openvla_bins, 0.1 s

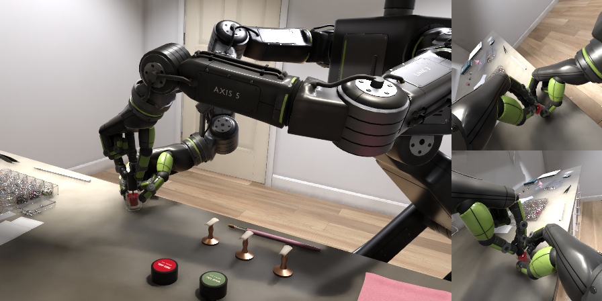R -170 80 736, -33 73 -60, -94 -19 29, 20, tips 17 27 125, 25 63 126, 6 62 126, -10 43 56, -22 42 51. L -168 40 719, -6 96 26, 75 21 -62, 4, tips 18 -36 124, 24 -52 125, 5 -59 126, -10 -43 56, -22 -42 51. Camera 314, 6 -96 -27

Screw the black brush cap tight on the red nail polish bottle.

128 128 128 128 128 128 69 127 127 128 128 130 128 128 130 128 128 128 128 128 128 128 128 128 128 128 128 128 27 128 129 128 128 126 128 128 126 128 128 128 128 128 128 128
